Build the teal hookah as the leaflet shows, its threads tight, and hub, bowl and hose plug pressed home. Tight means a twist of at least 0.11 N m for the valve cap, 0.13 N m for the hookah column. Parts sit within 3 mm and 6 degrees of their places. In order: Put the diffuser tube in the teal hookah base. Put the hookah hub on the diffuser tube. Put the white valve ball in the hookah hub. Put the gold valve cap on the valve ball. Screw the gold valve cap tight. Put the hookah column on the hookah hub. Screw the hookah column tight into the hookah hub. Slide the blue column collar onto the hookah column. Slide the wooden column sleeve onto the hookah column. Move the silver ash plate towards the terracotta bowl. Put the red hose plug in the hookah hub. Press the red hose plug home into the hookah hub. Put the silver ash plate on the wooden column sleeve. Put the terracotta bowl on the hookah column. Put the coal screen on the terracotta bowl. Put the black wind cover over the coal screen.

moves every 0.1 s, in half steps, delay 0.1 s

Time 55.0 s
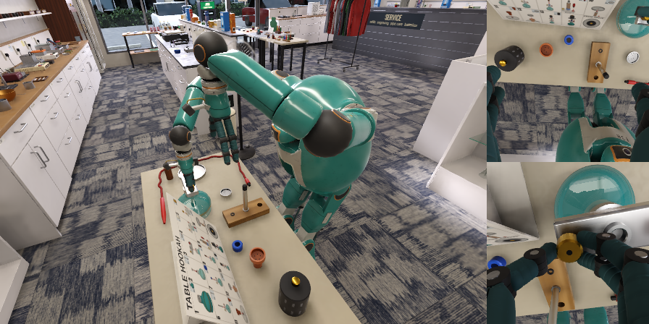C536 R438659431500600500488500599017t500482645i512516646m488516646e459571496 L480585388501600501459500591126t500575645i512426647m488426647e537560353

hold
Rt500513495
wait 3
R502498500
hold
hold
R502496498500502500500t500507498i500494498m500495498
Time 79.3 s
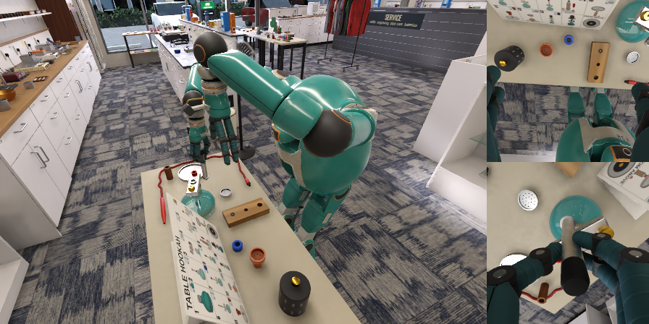C536 R449632444500600500466500406008t500488645i512513646m488514646e458561518 L480585388501600501459500591126t500575645i512426647m488426647e537560353

R445480504500468502500
R457488504502476500500
R478496502502486500500
R492498499
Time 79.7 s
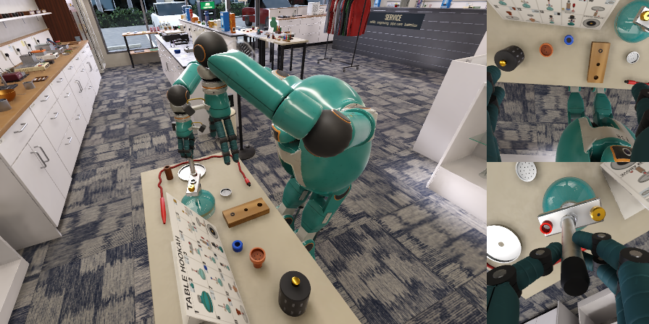C536 R438628445500600500487501401008t500488645i512513646m488514646e457562517 L480585388501600501459500591126t500575645i512426647m488426647e537560353

hold
hold
R502512496496500500500
R505524494494500499500e497506506
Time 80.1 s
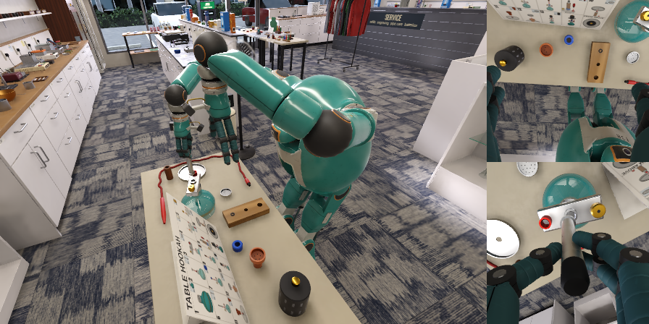C536 R438628445500600500488500401008t500488645i512513646m488514646e457563517 L480585388501600501459500591126t500575645i512426647m488426647e537560353

R502528496496500500500
R500522498
R500522500
R500520500
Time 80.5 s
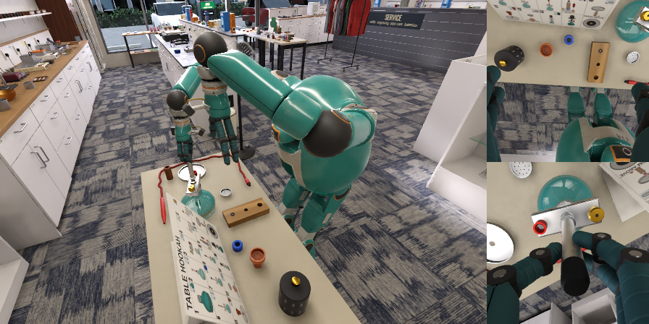C536 R438634444500600498488498401008t500488645i512513646m488514646e456565517 L480585388501600501459500591126t500575645i512426647m488426647e537560353

R500514500
hold
hold
hold
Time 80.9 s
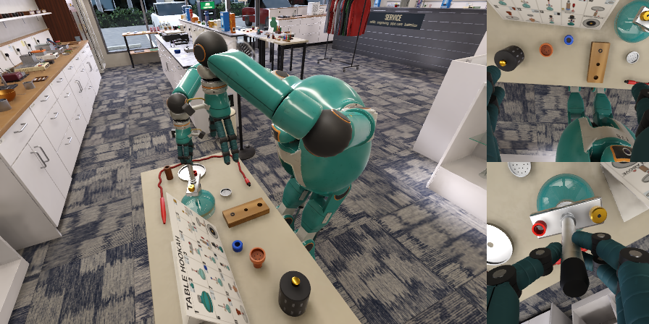C536 R438636445500600498487498401008t500488645i512512646m488514646e456566517 L480585388501600501459500591126t500575645i512426647m488426647e537560353

R504504498498544498500t500523488
R504504496498590496500t500522489i500482492m500482492e504488496
R504504496500610496500t500521490m500483492
R504504496500612496500
